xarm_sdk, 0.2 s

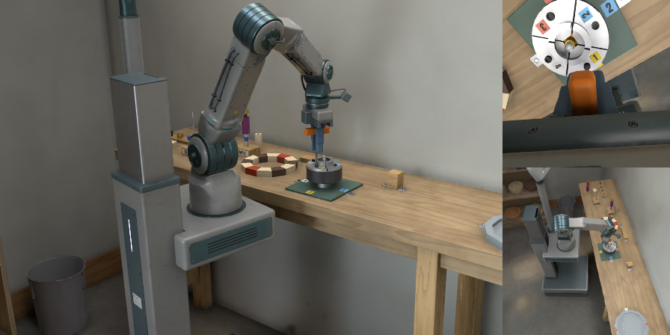R 386 -61 140, 0 1 -100, -32 -95 -1, 17. Base. Camera -892 -1448 720, 57 76 -32, 79 -61 -4
arm.set_servo_cartesian([385.8, -61.3, 139.6, -179.5, 0.4, -18.4])
arm.set_gripper_position(131)
base.move(0.0, 0.0, 0.0)

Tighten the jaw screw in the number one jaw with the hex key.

arm.set_servo_cartesian([384.5, -62.0, 139.5, -179.6, 0.8, -45.9])
arm.set_gripper_position(0)
